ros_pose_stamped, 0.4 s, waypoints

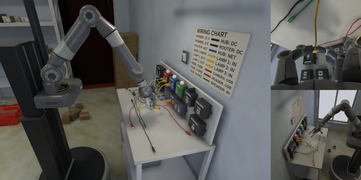R 671 -8 107, 44 -16 -88, 39 92 3, 8, tips 0 -19 158, 30 95 176, 0 12 160, -30 95 176. Camera 507 -860 671, 4 89 -45, 100 -4 -1
pose: {position: {x: 0.6709, y: -0.0081, z: 0.1072}, orientation: {x: 0.198, y: 0.950, z: -0.032, w: 0.240}}
gripper: {position: 0.0082}
thumb: {thumb_x: 0.0000, thumb_y: -0.0192, thumb_z: 0.1579}
index: {index_x: 0.0303, index_y: 0.0947, index_z: 0.1760}
middle: {middle_x: 0.0000, middle_y: 0.0124, middle_z: 0.1604}
ring: {ring_x: -0.0303, ring_y: 0.0946, ring_z: 0.1762}

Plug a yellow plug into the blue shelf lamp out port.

pose: {position: {x: 0.6796, y: 0.0629, z: 0.1472}, orientation: {x: 0.054, y: 0.972, z: 0.014, w: 0.228}}
gripper: {position: 0.0000}
thumb: {thumb_x: 0.0000, thumb_y: -0.0032, thumb_z: 0.1479}
index: {index_x: 0.0303, index_y: 0.0946, index_z: 0.1761}
middle: {middle_x: 0.0000, middle_y: -0.0106, middle_z: 0.1454}
ring: {ring_x: -0.0303, ring_y: 0.0947, ring_z: 0.1762}
